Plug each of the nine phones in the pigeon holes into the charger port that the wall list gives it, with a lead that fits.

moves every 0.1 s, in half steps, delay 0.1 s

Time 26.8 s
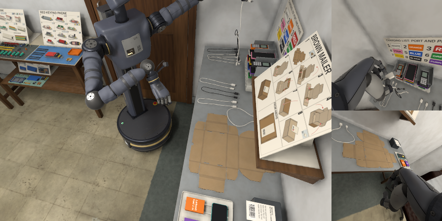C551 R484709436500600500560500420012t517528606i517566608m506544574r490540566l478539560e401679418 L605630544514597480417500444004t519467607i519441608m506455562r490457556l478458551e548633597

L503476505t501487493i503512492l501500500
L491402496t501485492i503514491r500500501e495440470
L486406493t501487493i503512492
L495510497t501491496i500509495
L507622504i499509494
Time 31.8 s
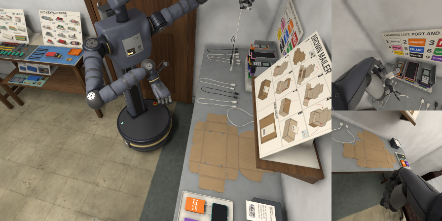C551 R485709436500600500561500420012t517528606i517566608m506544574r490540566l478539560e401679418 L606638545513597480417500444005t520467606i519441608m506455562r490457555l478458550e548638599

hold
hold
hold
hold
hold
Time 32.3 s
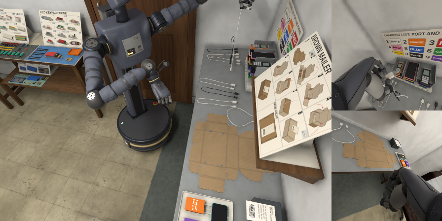C551 R485709436500600500561500420012t517528606i517566608m506544574r490540566l478539560e401679418 L606638545513597480417500444005t520467606i519441608m506455562r490457555l478458550e548638599

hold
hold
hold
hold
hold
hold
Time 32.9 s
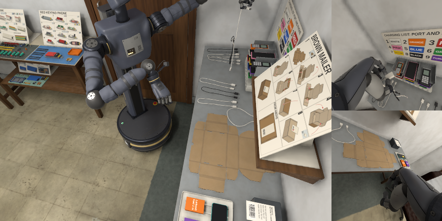C551 R485709436500600500561500420012t517528606i517566608m506544574r490540566l478539560e401679418 L606638545513597480417500444005t520467606i519441608m506455562r490457555l478458550e548638599

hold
L515510501502500501500
L531520501505500503500
L539526501505500503500
L539528501505500503500
L531532503505498503500
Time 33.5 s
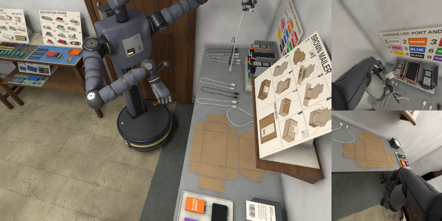C551 R485709436500600500561500420012t517528606i517566608m506544574r490540566l478539560e401679418 L611641545512598482417500444005t520467606i519441608m506455562r490457555l478458550e549638598

L517538504507496503500
L485552508505492503500
L451564512505490503500
L434570516505488503500t499490494i501509495
L432568516505488505500t499488493i501511494e486532538
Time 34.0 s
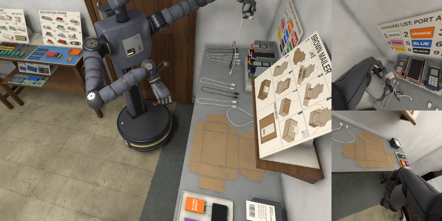C551 R485709436500600500561500420012t517528606i517566608m506544574r490540566l478539560e401679418 L611654547509599488420500440005t520467606i519441608m506455562r490457555l478458550e549643600

L439560512503488505500t500486492i502513493e484514535
L449550510503490503500t500484491i503515492e484502528
L457544508503492503500t501482490i504517490e485496524
L474528504t501481488i504518488e491494512
hold
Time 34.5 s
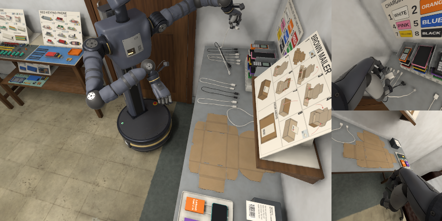C551 R485709436500600500561500420012t517528606i517566608m506544574r490540566l478539560e401679418 L596670551508599492426501432005t518467606i518440608m506455562r490457555l478458550e545648609

Lt502482489i504517489
L500500500500500502500t501487492i503513492
Lt500491495i502509495r499499500
hold
hold
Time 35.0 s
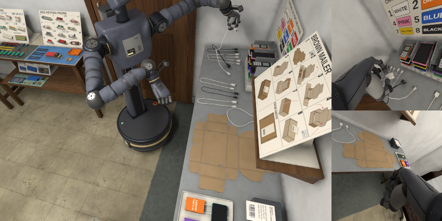C551 R485709436500600500561500420012t517528606i517566608m506544574r490540566l478539560e401679418 L595671551507599492427500432004t518467606i521440608m506455562r490457555l478458550e545647609

Lt501492496
L500500502
hold
hold
L500500500
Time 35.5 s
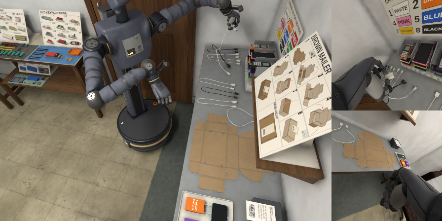C551 R485709436500600500561500420012t517528606i517566608m506544574r490540566l478539560e401680418 L595671551507599492427500432004t518467606i519440608m506455562r489456555l478458550e545647609

hold
hold
hold
hold
hold
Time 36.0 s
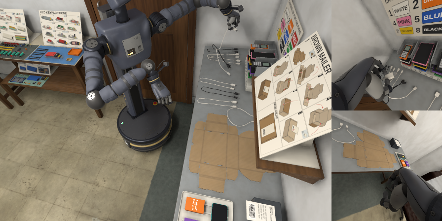C551 R485709436500600500561500420012t517528606i517566608m506544574r490540566l478539560e401680418 L595671551507599492427500432004t518466606i519441608m506455562r489456555l478458550e545647609

hold
L500504500
L496528499498498499500
L492556500495494495500
L488576503494492491500
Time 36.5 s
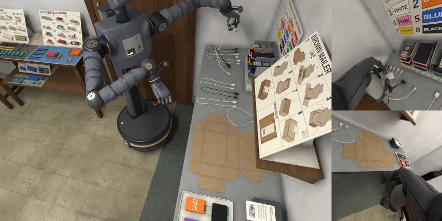C551 R485709436500600500561500420012t517528606i517566608m506544574r490540566l478539560e401679418 L595674551507599491427499431004t518466606i519441608m506455562r489456555l478458550e545649610

L488582503494490491500
Re500500500 L488586501492490492500e488548517
L489586498492490492500e488530517
L495596497491486490500e493514512
L504598493491482490500e502496500
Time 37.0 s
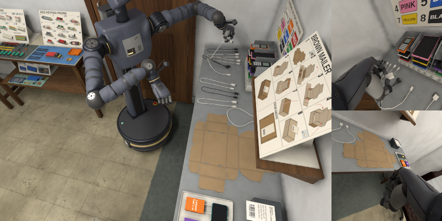C551 R485709436500600500561500420012t517528606i517566608m506544574r490540566l478539560e401679418 L592695551516598486433500425004t518466606i519440608m506455562r489456555l478458550e543663614

L513594487494478491500t502490495i501511494
L521596483494474491500t502488494i502512493e528470461
Re502504501 L524596480493474489500t502486492i503514492e533482447
L526594479493474489500t502484491i503516491e537494438
Re500500502 L534602478493472489500t502482489i504517489e538506425
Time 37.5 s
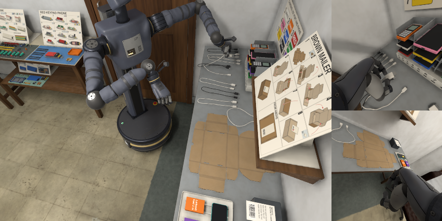C551 R485709436500600500561500420012t517528606i517566608m506544574r490540566l478539560e401680418 L597720547528595484450501414004t518467606i518440608m506455562r489456555l478458550e547659607

L540600476495476489500t502484491i503516490
L547584474497482488500t502482490i503517489
L554574475498486490500t502481489i504518489
L555560479498490492500
L554550483499494496500
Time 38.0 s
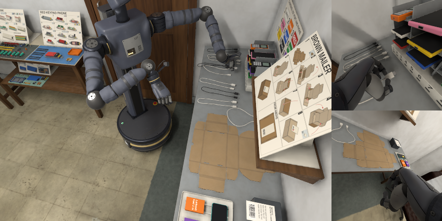C551 R485709436500600500561500420012t517528606i517566608m506544574r490540566l478539560e401680419 L609745540540591487468501405004t519467606i518441608m506455562r489456555l478458550e556662585

L551538488500498498500
L541528492
L523512494
L508502498t501483490i503516490
Lt501485491i503515491
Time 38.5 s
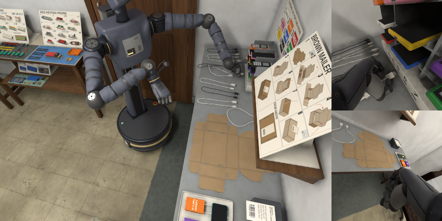C551 R485709436500600500561500420012t517528606i517566608m506544574r490540566l478539560e401680419 L621755537542590488471501404004t519467606i518441608m506455562r489456555l478458550e558667574

Lt500489494i502511494
Lt500492496i500508495
L500498500500498500500
L500498500500494498500
L502496500498494499500
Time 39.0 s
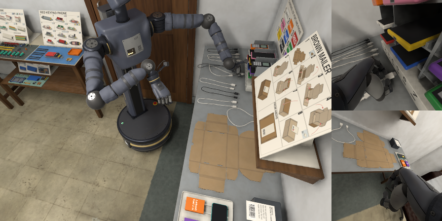C551 R485709436500600500561500420012t517528606i517566608m506544574r490540566l478539560e401680419 L621755537542590488471501404004t519467606i518440608m506455562r489456555l478458550e558667573

L502496500498494500500
L502496500500494500500
hold
hold
hold
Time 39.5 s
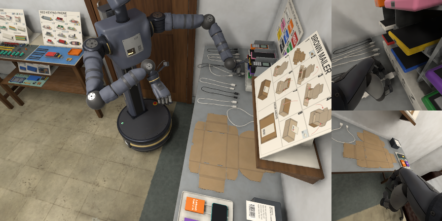C551 R485709436500600500561500420012t517528606i517566608m506544574r490540566l478539560e401680419 L621754537543590490476500403004t519467606i518440608m506455562r489456555l478458550e558668572

L502500500498504500500
L504500499498506500500
L506498499498504500500
L506498499
L508498498
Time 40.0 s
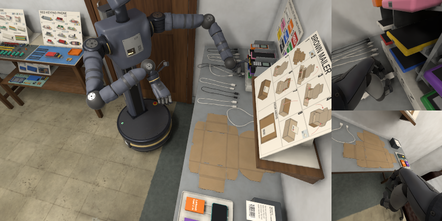C551 R485709436500600500561500420012t517528606i517566608m506544574r490540566l478539560e401680419 L622754537543590487474499404005t519467606i518440608m506455562r489456555l478458550e558667573

L507500496
L509500496t501490495i502510495
L509500496t501489494i502512493
Lt502487493i503514492
Lt502485492i503516491
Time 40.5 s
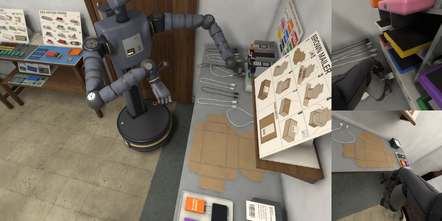C551 R485709436500600500561500420012t517528606i517566608m506544574r490540566l478539560e401680419 L623754536543590488474499404005t518467606i518440608m506455562r489456555l478458550e558668572

Lt503483490i504517489
Lt503481489i503519488
L507500496498500500500
L508500498492500502500
L511500495488500503500
